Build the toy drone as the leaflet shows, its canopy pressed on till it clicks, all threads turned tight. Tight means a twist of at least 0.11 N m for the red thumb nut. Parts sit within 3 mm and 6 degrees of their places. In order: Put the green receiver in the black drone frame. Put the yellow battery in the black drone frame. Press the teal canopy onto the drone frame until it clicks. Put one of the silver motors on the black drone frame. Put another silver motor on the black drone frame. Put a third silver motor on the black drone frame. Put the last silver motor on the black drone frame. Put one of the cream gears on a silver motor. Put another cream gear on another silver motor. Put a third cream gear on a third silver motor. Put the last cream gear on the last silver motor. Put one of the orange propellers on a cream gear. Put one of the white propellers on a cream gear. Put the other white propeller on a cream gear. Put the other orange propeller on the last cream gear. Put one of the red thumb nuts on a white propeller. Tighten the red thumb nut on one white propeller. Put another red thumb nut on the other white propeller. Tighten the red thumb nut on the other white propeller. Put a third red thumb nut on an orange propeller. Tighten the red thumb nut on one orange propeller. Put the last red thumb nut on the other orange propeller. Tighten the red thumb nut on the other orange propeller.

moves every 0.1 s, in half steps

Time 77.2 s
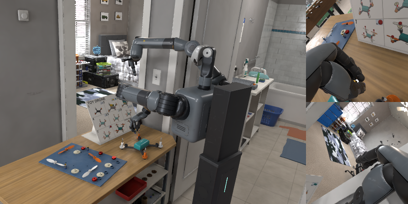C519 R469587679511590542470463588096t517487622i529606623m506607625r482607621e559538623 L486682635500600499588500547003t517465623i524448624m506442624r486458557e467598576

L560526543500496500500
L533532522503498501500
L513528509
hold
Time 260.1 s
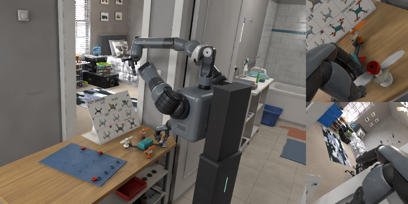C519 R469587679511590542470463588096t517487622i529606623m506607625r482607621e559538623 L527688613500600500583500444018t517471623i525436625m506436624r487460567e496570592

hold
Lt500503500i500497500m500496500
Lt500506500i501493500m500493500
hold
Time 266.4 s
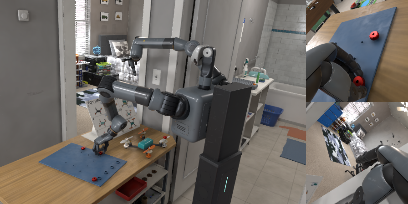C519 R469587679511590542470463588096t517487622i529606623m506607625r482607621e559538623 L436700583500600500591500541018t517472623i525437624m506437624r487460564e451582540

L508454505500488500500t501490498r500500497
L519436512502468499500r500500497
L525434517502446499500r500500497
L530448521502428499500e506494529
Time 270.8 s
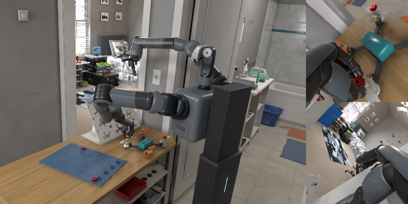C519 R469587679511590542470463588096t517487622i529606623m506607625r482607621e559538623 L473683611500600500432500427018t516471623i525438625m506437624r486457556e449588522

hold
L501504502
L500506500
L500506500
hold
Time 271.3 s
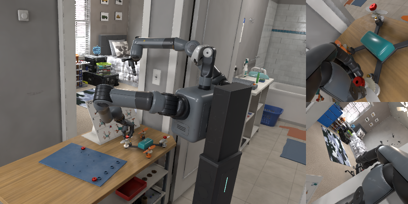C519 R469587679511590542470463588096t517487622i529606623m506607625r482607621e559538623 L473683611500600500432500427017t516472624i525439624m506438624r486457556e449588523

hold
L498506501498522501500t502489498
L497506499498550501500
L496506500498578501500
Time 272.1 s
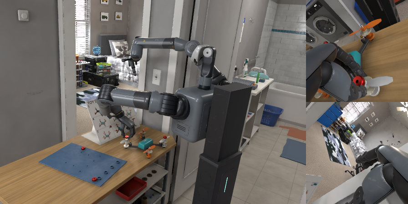C519 R469587679511590542470463588096t517487622i529606623m506607625r482607621e559538623 L472683610500600501403500525017t517471624i525437624m506437624r486457556e450593543

L497506502495612503500
L497504502496610505500e531492582
L497504502498610504500
L498504501497612502500
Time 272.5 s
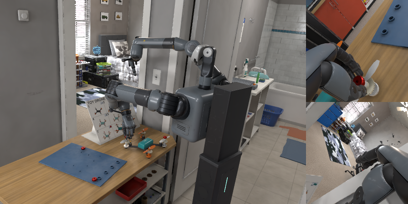C519 R469587679511590542470463588096t517487622i529606623m506607625r482607621e559538623 L472683610500600501454499589017t517471624i525437625m506437624r486457556e456592560

L498504501497612502500
L498502501498612504500e526462538
L498502501498610504500
L498502501496610505500
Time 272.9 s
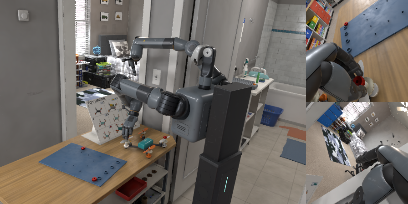C519 R469587679511590542470463588096t517487622i529606623m506607625r482607621e559538623 L472684610500600501535499594017t517471624i525437625m506437624r486457556e461585568

L498502501496612505500
L498502501497612502500
L497502499497610502500
L497502499498608504500
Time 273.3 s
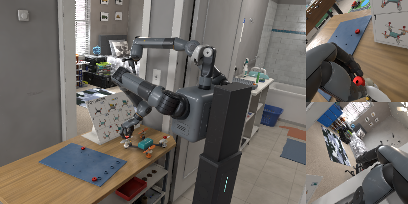C519 R470587679511590542470463588096t517487622i529606623m506607625r482607621e559538623 L472684610500600500594500535017t517472624i525438624m506438624r486457556e463575567

L497500499498608504500
L497500499497610502500e496450464
L498502497498610501500
L498500497498608501500
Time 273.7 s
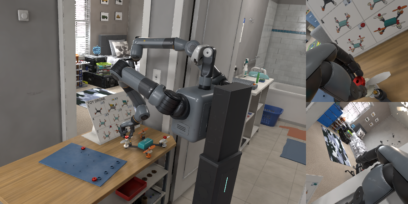C519 R469587679511590542470463588096t517487622i529606623m506607625r482607621e559538623 L472684610501600500589500454017t517472624i525438625m506438624r486457556e462565559

L498502497497604502500e469490420
L498502497499586503500e458516406
L497502495501562502500e466524420
L497502495500532500500t499490497
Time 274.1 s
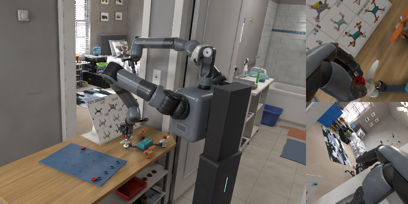C519 R469587679511590542470463588096t517487622i529606623m506607625r482607621e559538623 L472684610500600500548500413017t518471624i525437625m506437624r486457556e455566543

Le493508481
L497502499500500500500
hold
Lt500493498i500505499m500503499
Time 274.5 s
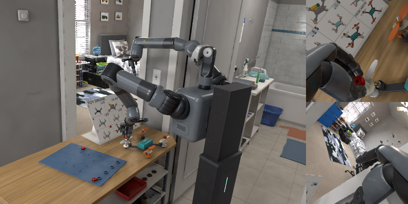C519 R469587679511590542470463588096t517487622i529606623m506607625r482607621e559538623 L472684610500600500547500412017t517471623i525437625m506437625r486457556e455566540

L497502499500496500500t500498500i500502500m500501500
L497502499500490500500t500501500i500499500m500499500e493514493
L497502499502480499500t500501500e490524488
L497502499502468499500t500501500i500498500m500498500
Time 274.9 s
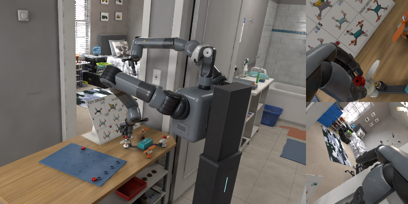C519 R469587679511590542470463588096t517487622i529606623m506607625r482607621e559538623 L472684610500600500556500417021t517473624i525435625m506436625r486457556e453569539

L498500501502456499500t500502500i500497500m500497500
L501498502502446499500t500506500i501494500m500494500r500501502
L502498503502426499500t500506500i501494500m500494500r500501505
L502500503502406499500t500503500r500503506
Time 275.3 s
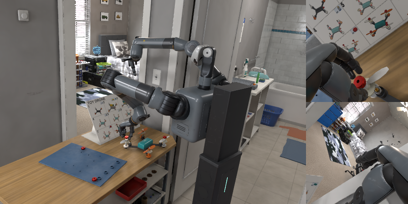C519 R469587679511590542470463588096t517487622i529606623m506607625r482607621e559538623 L472684610500600501589500454032t517478624i526429625m506430625r487458560e453574545

L499502503501396497500r500502507e513538570
L498500501501394497500r500501505
L501500502502394499500r500500504
L503500501502394499500e518540548
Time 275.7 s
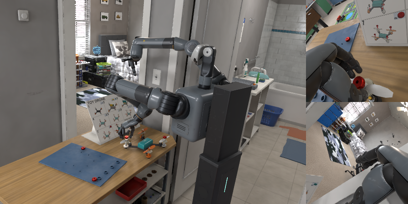C519 R469587679511590542470463588096t517487622i529606623m506607625r482607621e559537623 L471684610500600501594500533033t517478624i526428625m506429625r487460566e456583558

L500500500502396499500
L500500500502396499500
L500500500501396497500
L498500501502396496500
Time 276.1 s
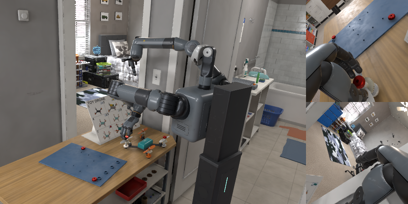C519 R469587679511590542470463588096t517487622i529606623m506607625r482607621e559538623 L471684610500600500551500586033t517478624i526428625m506429625r487460567e458592563

L500502500503396498500e498534497
L499502498502396499500
L499500498502396499500
L499500498503396498500
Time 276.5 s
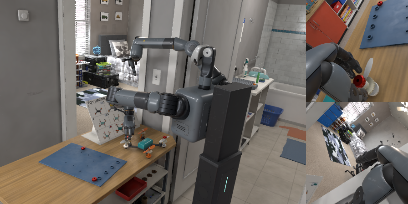C519 R469587679511590542470463588096t517487622i529606623m506607625r482607621e559538623 L472683611500600499464500593033t517478624i526428625m506429625r487460567e457600560

L501500497503396498500
L501500497503396498500
L502502499504396500500
L502502499504396500500
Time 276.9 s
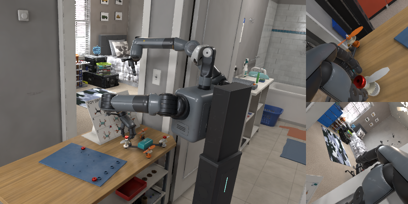C519 R469587679511590542470463588096t517487622i529606623m506607625r482607621e559538623 L472683611500600499408500539033t517478624i526428625m506429625r487460567e452604547

L502500499503394498500
L502498499503394498500
L502498499504396500500
L503498501504400500500
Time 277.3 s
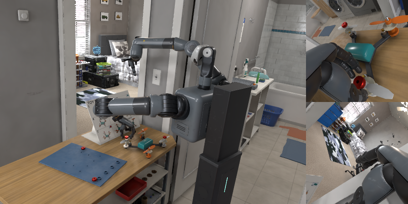C519 R469587679511590542470463588096t517487622i529606623m506607625r482607621e559538623 L472683611500600498408500460033t517478624i526428625m506429625r487460567e449604528

L503498501504418500500
L503498501504442500500
L503500501504470500500
L501500502503490501500
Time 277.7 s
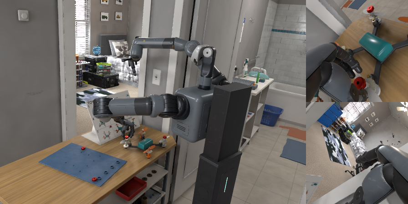C519 R469587679511590542470463588096t517487622i529606623m506607625r482607621e559538623 L473683611501600500429500429033t517478624i526428625m506429625r487460567e449600518

L500500500
hold
hold
hold
L502500499
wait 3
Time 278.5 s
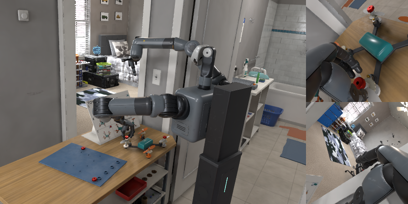C519 R469587679511590542470463588096t517487622i529606623m506607625r482607621e559538623 L473683611500600500429500429033t517478624i526428625m506429625r487460567e449600517

L500498500500502500500t500494500i499506500m500505500
L500496500
Li499507500m500505500
L502498499500502500500t500499500i500503500
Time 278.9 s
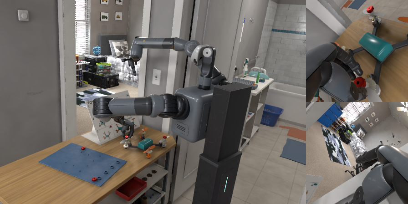C519 R469587679511590542470463588096t517487622i529606623m506607625r482607621e559538623 L473683611500600500429500430024t517475624i525435625m506434625r487460567e449600517

Lt501490497i500505498m500504498r500500499
Lt502477493i499510496m500509496r500500497
L501500502500502500500t504469488i499514495m500513494
L501500502500506500500t504471488i499513495r500500497
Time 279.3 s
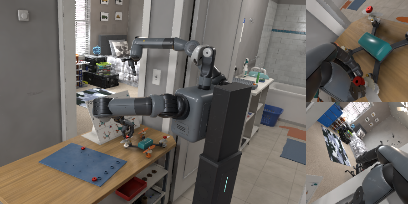C519 R469587679511590542470463588096t517487622i529606623m506607625r482607621e559538623 L473683611501600500427501431016t517469623i525438624m506436623r487460564e449600517

L502498499498524501500i499513495m500513494r500500497
L502498499498548501500t503472489i499514495m500514494r500500497
L500500500498576501500t503474490m500514495r500500497
L498500501497598502500t503476491i499512496m500512495r500500497
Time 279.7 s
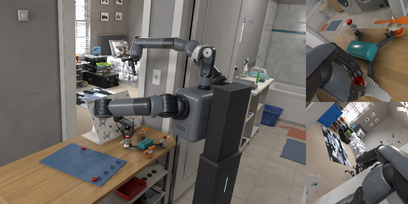C519 R469587679511590542470463588096t517487622i529606623m506607625r482607621e559538623 L472683610500600500405500470016t517469623i525438624m506436624r487460560e449603524

L499500503497606502500t502479493i499510497m500510496
L501500502497608502500t502481494i499509498m500508497r500499498
L500500500497610502500t501483495i499508498
L500500500497610502500t501484495i499507498m500507498r500499499
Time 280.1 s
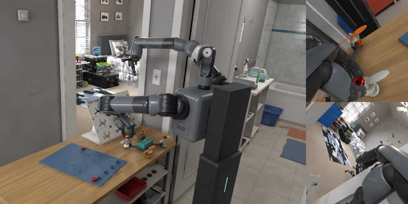C519 R469587679511590542470463588096t517487622i529606623m506607625r482607621e559538623 L472683610501600501413500549016t517471623i525438624m506437623r487459558e451606544

L500500500498610504500t501486496i500506498m500506498r500499499
L500500500498610504500t501487496m500505498r500499499
L500500500496608505500r500499499e522470557
L502498499496608505500t501486496r500499499
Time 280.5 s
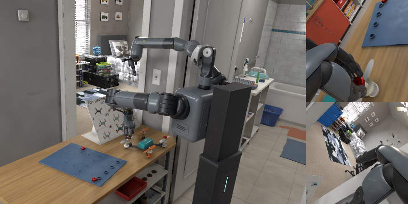C519 R469587679511590542470463588096t517487622i529606623m506607625r482607621e559538623 L472683611500600500477500597017t517471623i525438624m506437623r486458557e456601558

L502498499497610502500t501484495i499507498m500506498
L500498500497610502500t501482495i499508498m500507498
L500498500498610504500t501481494i499508497
L500498500499610503500t501482494m500507497
